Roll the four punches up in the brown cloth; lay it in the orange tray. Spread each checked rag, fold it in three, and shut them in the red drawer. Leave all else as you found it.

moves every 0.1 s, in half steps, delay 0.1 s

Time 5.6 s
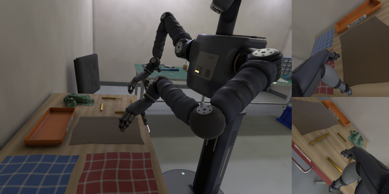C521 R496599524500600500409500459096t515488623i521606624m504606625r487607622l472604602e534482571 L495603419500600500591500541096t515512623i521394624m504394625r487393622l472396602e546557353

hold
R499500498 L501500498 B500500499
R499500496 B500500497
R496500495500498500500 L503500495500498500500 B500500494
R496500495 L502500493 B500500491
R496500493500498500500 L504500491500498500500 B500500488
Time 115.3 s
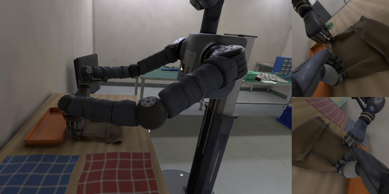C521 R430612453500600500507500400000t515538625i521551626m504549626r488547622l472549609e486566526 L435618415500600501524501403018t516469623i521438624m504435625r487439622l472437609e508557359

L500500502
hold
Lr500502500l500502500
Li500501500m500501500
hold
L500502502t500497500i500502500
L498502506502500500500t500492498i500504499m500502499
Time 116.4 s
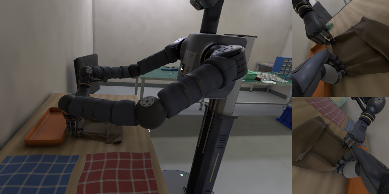C521 R430612453500600500507500400000t515538625i521551626m504549626r488547622l472549609e486566526 L434618417500600502524502403004t516461622i521444624m504440624r487443622l472441609e508557360

L500500502i499504500m500502500
Lt500495498r500502500l500502500
L498500502t500493498i500505498m500503499r500503500l500502500
Li500505498m500503499l500502500
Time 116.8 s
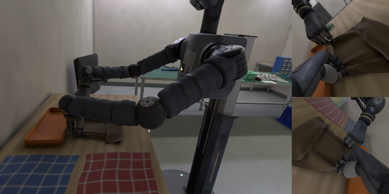C521 R430612453500600500507500400000t515538625i521551626m504549626r488547622l472549609e486566526 L434618418499600503524503403002t516460622i520444625m504442624r487445622l472443609e508557360

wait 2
Ll500501500
hold
Lm500503500
hold
Li500506498m500503499r500501500
L502498500t500492498i500507498
L502494498498500500500l500501500
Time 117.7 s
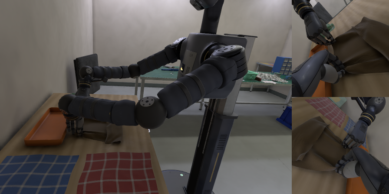C521 R430612453500600500507500400000t515538625i521551626m504549626r488547622l472549609e486566526 L434618418499600503524503403001t516460622i521444624m504444625r487447622l472445609e507557361

L502488496
L504484496498500500500i499508498m500503499r500501500
L504484496t500492497l501501500
L504484498498500498500r500501500
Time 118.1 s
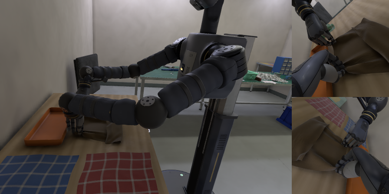C521 R430612453500600500507500400000t515538625i521551626m504549626r488547622l472549609e486566526 L434616417499600502524502403001t516460623i521444625m504444624r487448622l472446609e508556359

L504484498t501490496i500508497m500503499r500501500l500502500
L504486498498500498500m500503499r500501500
L502488498498500500500
L500492498i499508497
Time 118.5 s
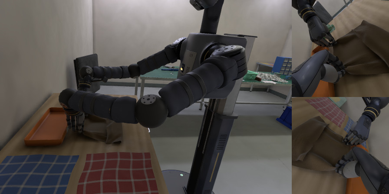C521 R430612453500600500507500400000t515538625i521551626m504549626r488547622l472549609e486566526 L435613417500600500524500403000t516460623i522445625m504445624r487449622l472448609e508555358

hold
hold
R508480502500500504500 L510482500500500502500
R518462504500500506500e501490530 L518464500498500506500
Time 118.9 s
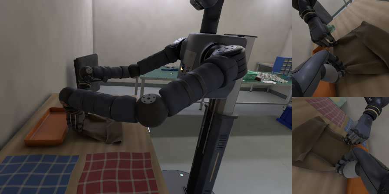C521 R430612453500600500507500400000t515538625i521551626m504549626r488547622l472549609e486566526 L435612417500600500524500403000t516460623i521445625m504445624r487450622l472448609e508554357

R524456505500500508500 L524456501498500510500
R528458505498500510500 L528458503500500510500
R532460507498500510500 L532458505500500510500
R534460507498500510500 L536460507498500510500e521478463
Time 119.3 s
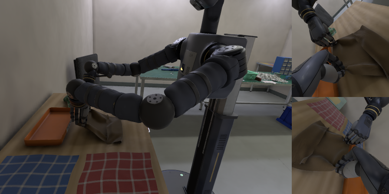C521 R433604454494600499507500400000t515538625i521551626m504549626r488547622l472549609e487565533 L439604417495600499524500403000t516460623i521445625m504445624r487450622l472448609e511551350

R540462507498500512500 L542460507498500512500
R546464507498500514500 L546462507498500514500
R550466507498500514500 L548468507498500514500
R552472507498498512500 L550472507498500514500
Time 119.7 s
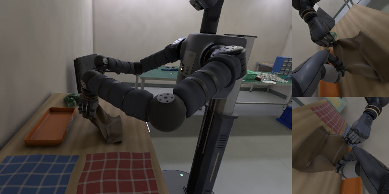C521 R442595455484599497507498400000t515538625i521551626m504549626r488547622l472549609e491564542 L448595418484599497524501403000t516460623i521445625m504445624r487450622l472448609e517547342

R552480509498498512500 L552478509500500512500
R554484509498500514500 L554482509500500512500
R556486509498500514500 L556486509498500514500
R558488509498500514500 L558490507498500514500
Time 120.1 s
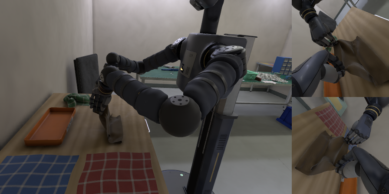C521 R452590457475597496508498400000t515538625i521551626m504549626r488547622l472549609e496565551 L458590420475597496524502403000t516460623i521445625m504445624r487450622l472448609e523546336

R556496509498500514500 L558496507498500514500
R556502509498500512500 L558502509498500514500
R558510509498500512500 L558510509498502514500
R558514509498500514500 L556514509498502514500
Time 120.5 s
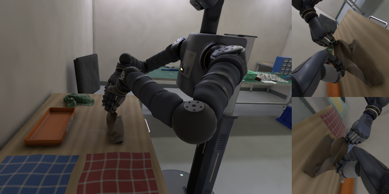C521 R465588459463593494508496400000t515538625i521551626m504549626r488547622l472549609e503565558 L471588422463593494524503403000t516460623i521445625m504445624r487450622l472448609e530547331

R556518509500500514500 L554518509498500512500e526516491
R552522507500500512500 L552522507498500510500e526518493
R546526507498500510500 L548526507498500510500e528524497
R542528507498500508500 L544528507498500510500e528526499
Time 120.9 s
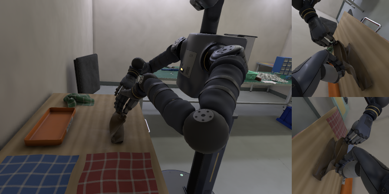C521 R477592461454589493508496400000t515538625i521551626m504549626r488547622l472549609e511568563 L483592424455589493523504403000t516460623i521445625m504445624r487450622l472448609e537551329

R540532507500500506500 L540532507498500508500
R536536505500500506500 L536534505500500506500
R530534503500500506500 L530534503500500504500
R524532505500500506500 L524534503500500504500
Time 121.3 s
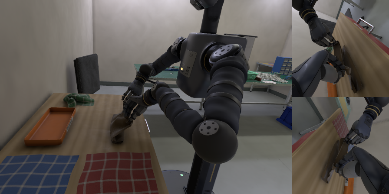C521 R485598462450586492508496400000t515538625i521551626m504549626r488547622l472549609e520570567 L491597425449586492523504403000t516460623i521445625m504445624r487450622l472448609e543557329

R520532504 L520532504498500504500
R518532502500500504500 L518530502498500504500
R514530502 L514528502500500504500
R512528502498500502500 L512528500
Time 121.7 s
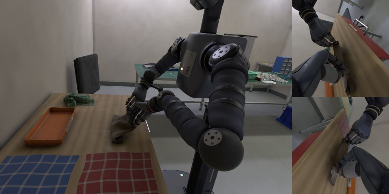C521 R490606463446584492508496400000t515538625i521551626m504549626r488547622l472549609e527572568 L496605426446584491522504403000t516460623i521445625m504445624r487450622l472448609e548562330

R510526502 L510528500500500502500
R506524502500500502500 L506526500
R502514500 L502516502
R502506500
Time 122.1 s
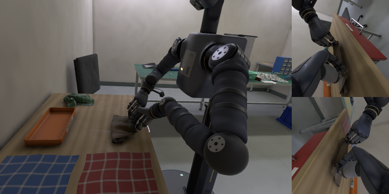C521 R492611463445583491509495401000t515538625i521551626m504549626r488547622l472549609e531574569 L498611426445583491523505403000t516460623i521445625m504445624r487450622l472448609e551565330

hold
hold
hold
R502508500500500502500 L504508500500500504500
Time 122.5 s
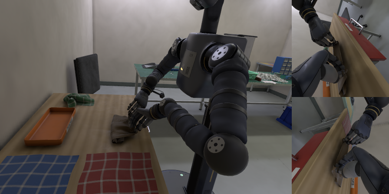C521 R492612463445583491509495400000t515538625i521551626m504549626r488547622l472549609e531574569 L498612426445583491522505403000t516460623i521445625m504445624r487450622l472448609e551565330

R504516502500500506500 L506516500498500506500
R506516502 L506518500498500504500
R506512500498500504500 L506512500500500504500
R504508500 L504506500
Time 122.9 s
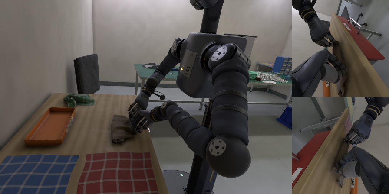C521 R493614464443581491509495400000t515538625i521551626m504549626r488547622l472549609e533575569 L499614426443582491522504403000t516460623i521445625m504445624r487450622l472448609e553567331

R502504500500500500500 Lt501490497
hold
hold
Lm500503499r500501500
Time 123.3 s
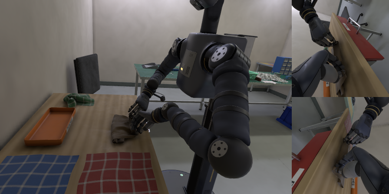C521 R493616463442581490509495401000t515538625i521551626m504549626r488547622l472549609e535575569 L499615426442581491522505403000t516460623i521445625m504445625r487450622l472448609e555567331

R502498502t502514495i499494498m500499498r499504500l499504501 L502500500t500495498i499504498m500500499r500497500l499496501
R502498504t501498499i500512502m500510500r499517502l498512502 L502500498t500508500i500493500m500490501r500489501l498487502
Rt500482500i500522500m500521501r499526500l499523501 L502500498t499520501i500482500m500484500r500478501l500478501
R500500504t500478500i500519499m500523501r500520500l501524499 L502500496t500523501i500480500m500487500r500482500l501478499
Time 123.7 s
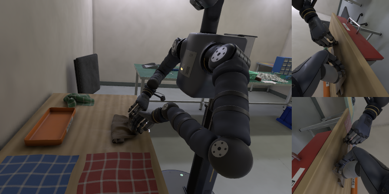C521 R493616464442581491509495401001t515539625i521555627m504554626r487557623l471556611e535574570 L500615426442581491522505403006t516462623i521442625m504440625r487443622l471441611e555567331

R502500506t500481500i500517498m500515499r501509499l502516499 L502500496t500516501m500487500
R502500506m500510498r501507499l502508499 L502498494r500492499l501493499
R500500506m500505499l501504499 L504498494
R500498508 L504500494
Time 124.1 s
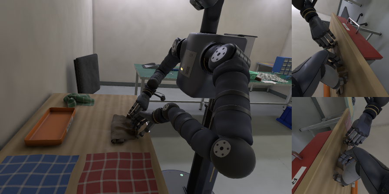C521 R494616465442581491509495401042t515518625i521576626m504574625r487574622l472577610e535573571 L500615425442581491522505403043t515482624i521424625m504424625r487426622l472422609e556566330

R500498508 L502500492
R500500508 L502498490
R500500510 L502498490
R500498510 L502500490
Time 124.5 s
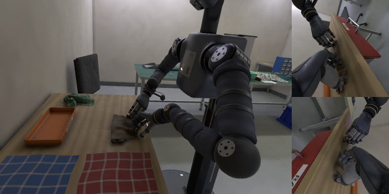C521 R493615467442581490509495401044t515517625i521576626m504576625r488577621l473579609e535572572 L501615423442581491522505403044t515483624i521424625m504424625r487424622l472421609e557565329

R500498510 L502500490
L500498494
hold
hold
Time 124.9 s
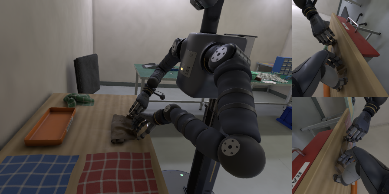C521 R493615469442581490509495401044t515517625i521576626m504576625r488577621l473579609e536569574 L501615421442581491522505403044t515483624i521424625m504424625r487424622l472421609e558563327

L500500500
R500498502 L502500498
R504494510 L508496490500500498500
R508492518500500498500 L512492482
R505490524502500496500 L513488476500500496500
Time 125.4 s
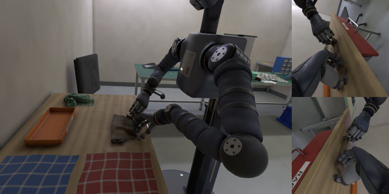C521 R494614470442581490509495401044t515517625i521576626m504576625r488577621l473579609e536568575 L502614420442581491522505403044t515483624i521424625m504424625r487424622l472421609e559562327

R503488526502500494500 L513486474500500494500
R499486528500500492500 L509486472502500492500
R497484528500500490500 L507486468502500490500
R493482530502500490500 L503484466500500490500
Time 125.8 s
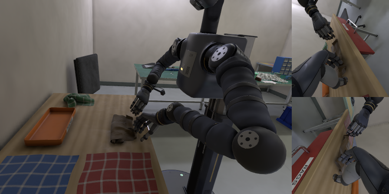C521 R494612476446584491509495400044t515517625i521576626m504576625r488577621l473579609e535560580 L505611414447584492523505403044t515483624i521424625m504424625r487424622l472421609e563555323

R491482530502500488500 L501482464500500488500
R487482532502500486500 L497482462502500486500
R483480534502500484500 L495480458502500482500
R479478533504500480500 L491478454502500480500
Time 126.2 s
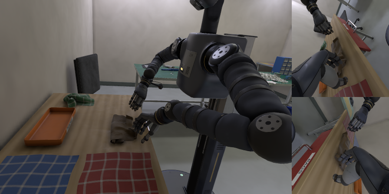C521 R493608483454589493508496400044t515517625i521576626m504576625r488577621l473579609e532549584 L505608406455589493523503403044t515483624i521424625m504424625r487424622l472421609e565544319

R475476535505500478500 L489476452503500478500
R471476537505500476500 L485474452505498476500
R473476533503500476500 L485474454505498476500
R484484520500500484500 L491484472502500484500
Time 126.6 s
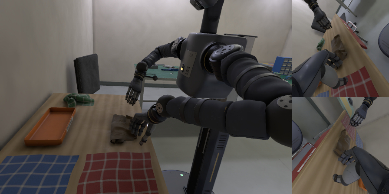C521 R487603491469595496508498400044t515517625i521576626m504576625r488577621l473579609e530538586 L502602395470595495524502403044t515483624i521424625m504424625r487424622l472421609e568534316

R496494506 L498494492
hold
hold
R492500492504510494500
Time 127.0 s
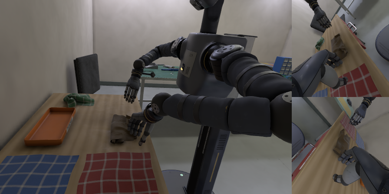C521 R486601492474596495508497400044t515517625i521576626m504576625r488577621l473579609e530537587 L502601393474597495524501403044t515483624i521424625m504424625r487424622l472421609e569532316

R484500482510520488500
R481500478510526486500
R481498478510528486500
R485498478508526486500
